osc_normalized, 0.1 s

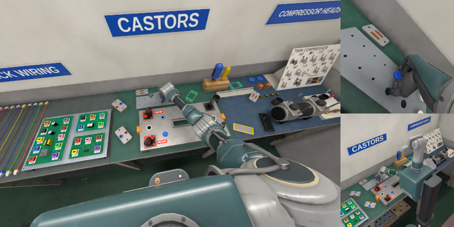R 680 -38 9, 2 0 -100, 99 17 2, 21, tips 16 22 106, 17 72 107, 7 43 74, -10 40 66, -21 39 59. Base. Head -10 60. Camera 128 -4 717, 49 -9 -87, -17 -98 1

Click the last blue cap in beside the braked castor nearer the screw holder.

[0.000, 0.000, 0.000, 0.000, 0.000, 0.000, 0.63, 0.002, 0.022, 0.001, -0.002, -0.020, 0.007, 0.000, 0.000, 0.000, 0.000, 0.000, 0.000, 0.000, 0.000, 0.000, 0.000, 0.000, 0.000, 0.000, 0.000]
